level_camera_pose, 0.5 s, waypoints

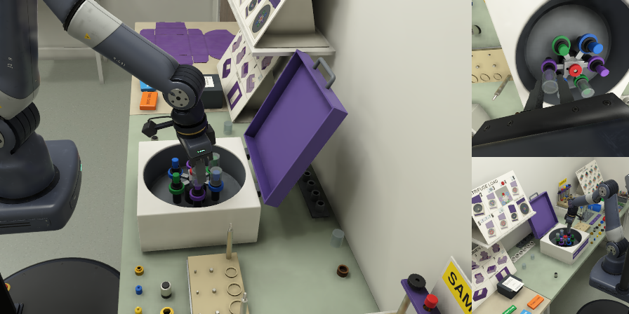R -49 628 750, 12 99 5, -38 0 92, 27. Base. Camera 792, 3 61 79, 100 -6 0
R488657437512599505462500592027 B500500500

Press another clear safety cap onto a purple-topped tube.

R488660437512599505462500592018
